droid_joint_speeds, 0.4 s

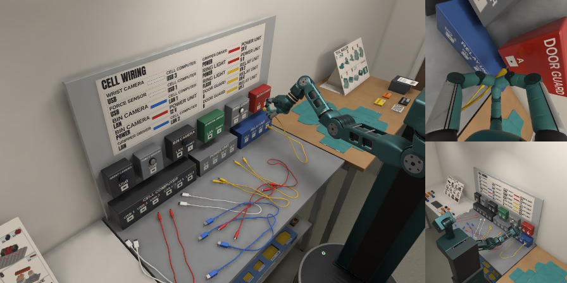R joints 112 70 45 41 -102 39, -82 -687 173, -2 -72 -69, -88 -32 36, 1, tips 0 -10 137, 5 3 134, -9 5 137. Torso joints 534. Base. Camera 1056 6 976, -58 -55 -61, -69 72 1

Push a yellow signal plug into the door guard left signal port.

[0.00, 0.02, -0.08, 0.00, 0.07, -0.05, 1.00, 0.000, 0.000, 0.000, 0.000, 0.000, 0.000, 0.000, 0.000, 0.000, 0.000, 0.000, 0.000, 0.000]
